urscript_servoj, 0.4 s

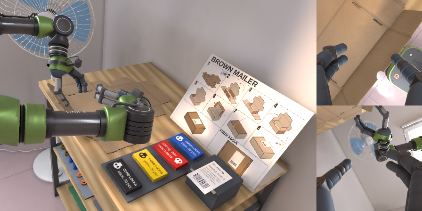R joints 19 6 75 -107 65 7, 548 -140 993, 4 99 -17, -95 9 30, 60, tips 0 -39 145, 12 39 147, -12 38 146. L joints -6 14 69 38 -103 26, 531 63 869, 24 -35 -91, -88 -47 -5, 77, tips 0 48 146, 12 -46 147, -12 -46 147. Torso joints 768. Base. Camera 146 -711 1433, 61 57 -56, 74 -65 15
servoj([0.3262, 0.1132, 1.3054, -1.8625, 1.1280, 0.1142]) # right
rq_move(133) # right
set_thumb([0.000, -0.039, 0.145]) # right
set_index([0.012, 0.039, 0.147]) # right
set_middle([-0.012, 0.038, 0.146]) # right
servoj([-0.1006, 0.2376, 1.2111, 0.6713, -1.8054, 0.4577]) # left
rq_move(99) # left
set_thumb([0.000, 0.048, 0.146]) # left
set_index([0.012, -0.046, 0.147]) # left
set_middle([-0.012, -0.046, 0.147]) # left
set_torso([0.768])
set_base([0.000, 0.000, 0.0000])

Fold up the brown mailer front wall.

servoj([0.3268, 0.1116, 1.3072, -1.8609, 1.1286, 0.1137]) # right
set_thumb([0.000, -0.040, 0.145]) # right
set_index([0.012, 0.038, 0.146]) # right
servoj([-0.0926, 0.4416, 0.8157, 0.6605, -1.6408, 0.3571]) # left
rq_move(100) # left
set_thumb([0.000, 0.047, 0.146]) # left
set_middle([-0.012, -0.047, 0.147]) # left
set_base([0.000, 0.000, 0.0001])
